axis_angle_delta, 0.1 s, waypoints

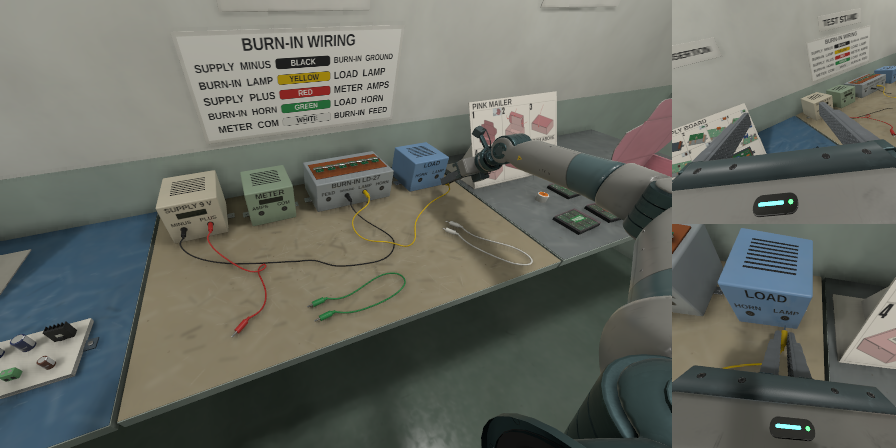R 738 -691 57, 67 -2 -74, -3 -100 -1, 12. L 442 519 328, 91 -40 -7, -41 -90 -11, 128. Base. Head -22 40. Camera 132 -32 543, 71 -28 -65, -37 -93 0

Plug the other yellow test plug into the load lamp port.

right position: 0.5 0.2 0.0; rotation: -0.24 0.11 0.96 0.3; gripper: 0.0
left position: 0.0 0.0 0.0; rotation: -0.48 -0.87 -0.04 0.1
base: 0.0 0.0 0.0
head: 0.8 -0.1
